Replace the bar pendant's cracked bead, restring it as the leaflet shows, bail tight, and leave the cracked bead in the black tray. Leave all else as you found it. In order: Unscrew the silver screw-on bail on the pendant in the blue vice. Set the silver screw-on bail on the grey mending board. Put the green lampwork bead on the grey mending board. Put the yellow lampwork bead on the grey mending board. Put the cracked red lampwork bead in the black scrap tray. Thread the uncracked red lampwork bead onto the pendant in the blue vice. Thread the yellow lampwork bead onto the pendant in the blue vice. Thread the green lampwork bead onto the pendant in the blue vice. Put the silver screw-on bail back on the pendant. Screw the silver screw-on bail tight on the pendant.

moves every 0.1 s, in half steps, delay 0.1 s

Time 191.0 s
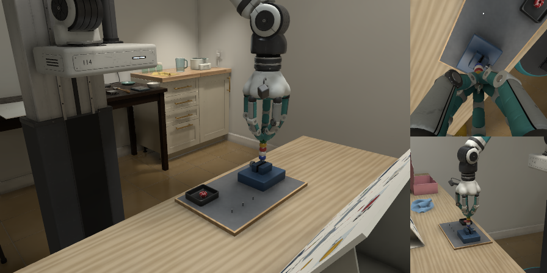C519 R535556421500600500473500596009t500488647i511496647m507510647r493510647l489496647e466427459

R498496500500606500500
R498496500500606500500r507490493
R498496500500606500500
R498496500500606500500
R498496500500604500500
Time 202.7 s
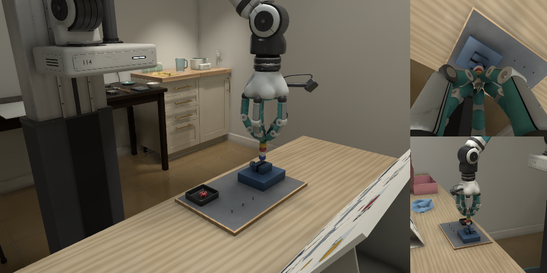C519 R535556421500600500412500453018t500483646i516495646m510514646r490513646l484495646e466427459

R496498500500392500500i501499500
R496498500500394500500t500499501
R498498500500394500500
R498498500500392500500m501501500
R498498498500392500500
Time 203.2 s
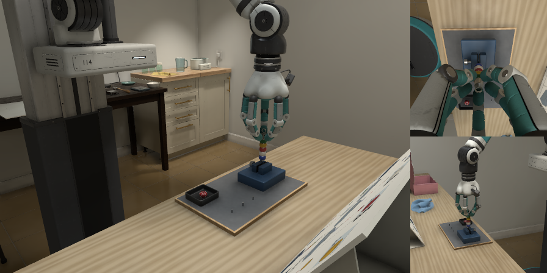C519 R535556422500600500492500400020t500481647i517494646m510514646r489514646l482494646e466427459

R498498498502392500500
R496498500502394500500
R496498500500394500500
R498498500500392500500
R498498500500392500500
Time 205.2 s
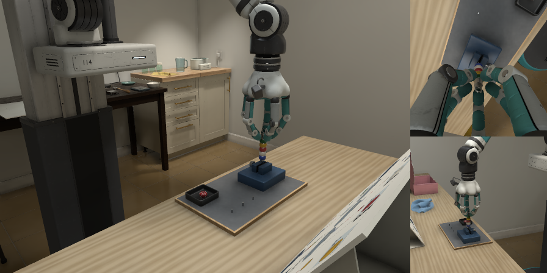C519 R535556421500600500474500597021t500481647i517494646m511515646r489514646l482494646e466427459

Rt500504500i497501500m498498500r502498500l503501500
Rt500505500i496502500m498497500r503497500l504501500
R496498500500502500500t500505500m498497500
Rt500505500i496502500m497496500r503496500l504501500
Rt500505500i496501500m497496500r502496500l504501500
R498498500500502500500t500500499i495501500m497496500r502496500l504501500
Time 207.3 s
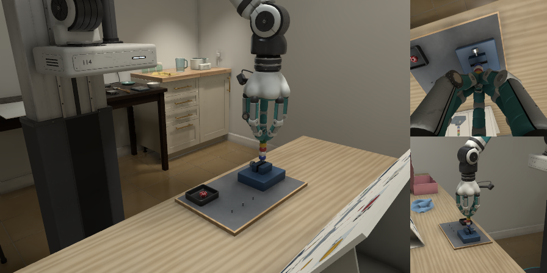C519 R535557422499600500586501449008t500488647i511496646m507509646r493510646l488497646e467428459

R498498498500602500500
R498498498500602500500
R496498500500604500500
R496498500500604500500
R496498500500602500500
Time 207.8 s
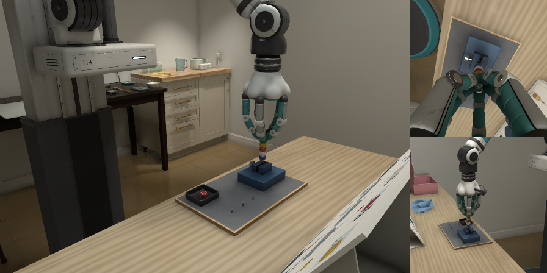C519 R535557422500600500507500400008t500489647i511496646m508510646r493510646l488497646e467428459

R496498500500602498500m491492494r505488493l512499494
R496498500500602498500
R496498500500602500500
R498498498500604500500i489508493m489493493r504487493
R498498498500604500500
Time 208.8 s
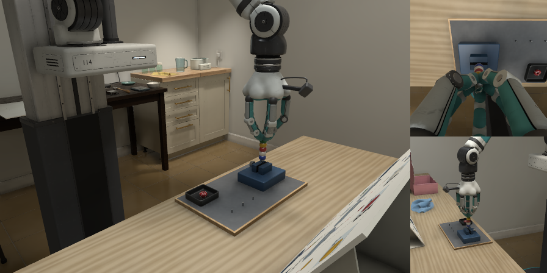C519 R535557421500600500403500523008t500489647i511495646m509508646r495511646l489495646e466428459

R496498500500502500500
hold
hold
Rt500506497i494505496m493496496r502492496l507500496
Rt500501499i499500499m499500499r500498499l501500499
Rt500499500i500499500m500501500r499500500l499500500
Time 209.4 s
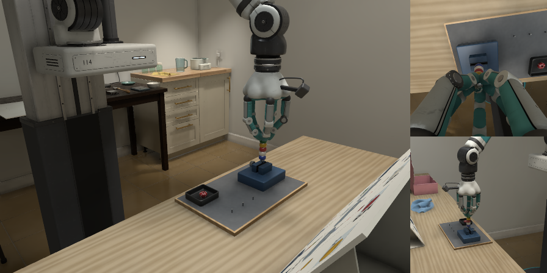C519 R535557421500600500404500529009t500488647i512497647m509508646r495511646l489495646e466428459

Ri500499500m500501500r499500500
Rt500500499i500500499m500501500r499501500l499500500
R498496500t500499500i501500500m500501500r499501500l499499500
R498486500t500496500i504499500m502504500r497503500l496498500
R496474500498498498500t500491499i508498499m504507500r495505500l493498500
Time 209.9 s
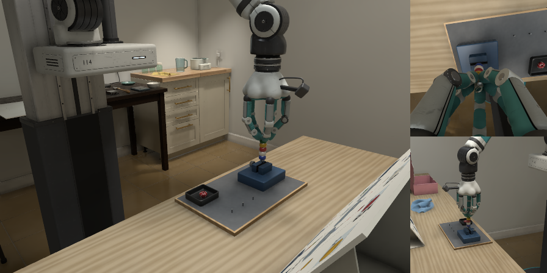C519 R535556422500600500404500529013t500486648i514495647m510510646r493513647l487495646e466428459

R496460500495498492500t500490499i510497499m505510500r493507500l490497500
R494452501492500487500t500490499i511497500m506511500r492509500l489497500
R487446506490500481500t500490500i511497501m506511501r492509500l488497501
R477446511487500475500t500490500i511497500m507510500r492510500l488497500
R466446518487500473500t500489500i511496500m507510500r492510500l488496500
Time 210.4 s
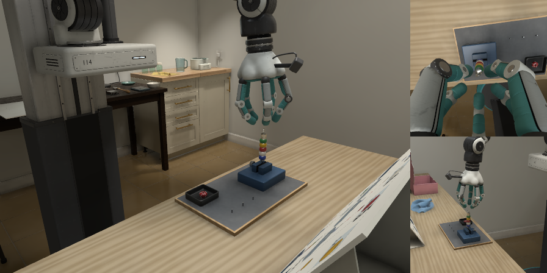C519 R534545422511599493405513528042t500471647i527491647m518524646r484523646l473491647e459418463

R456448521487500473500m504506500r495506500l493498500
R452452523485500474500
R454458523485500476500
R466468518490500479500
R477478511492500483500
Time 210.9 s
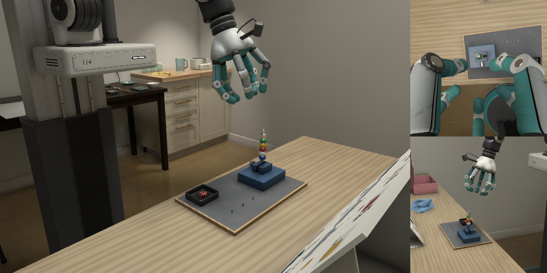C519 R523532428535592480411539524060t500462646i536488646m522531646r478530646l464489647e441402473

R486490504495500491500
R494496501
hold
hold
hold
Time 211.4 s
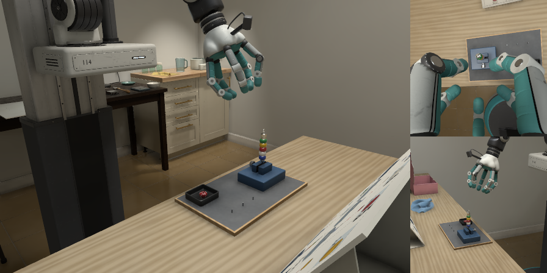C519 R522530429540589478414545523060t500462646i536488646m522531646r478530646l464489647e436400476

hold
hold
hold
hold
hold
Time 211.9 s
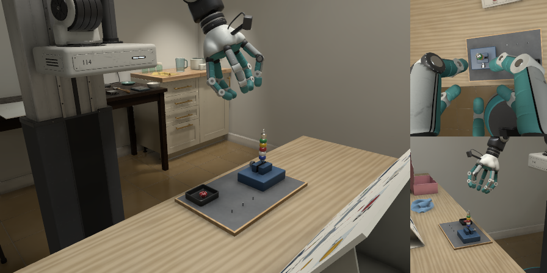C519 R522530429540589478414545523060t500462646i536488646m522531646r478530646l464489647e436400476

hold
hold
hold
hold
hold
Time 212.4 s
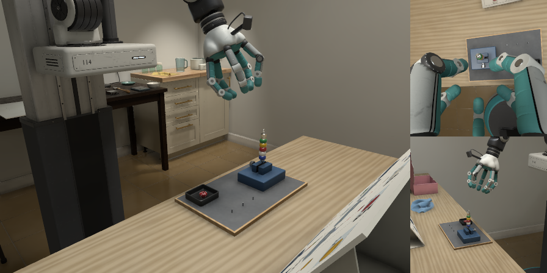C519 R522530429540589478414545523060t500462646i536488646m522531646r478530646l464489647e436400476

done
